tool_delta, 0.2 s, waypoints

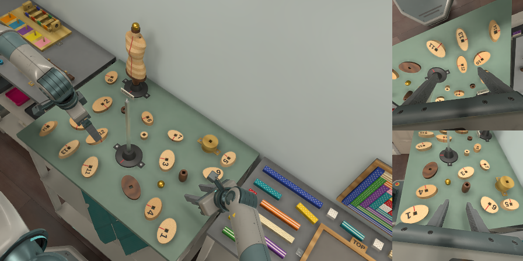R 140 1124 544, -38 80 46, 77 0 64, 51. L -238 1061 742, 20 96 18, -66 0 75, 118. Base. Camera 1199, 10 81 58, 99 -13 0

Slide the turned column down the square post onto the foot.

R519504498501500499500 L500500500500500500500 B500500500
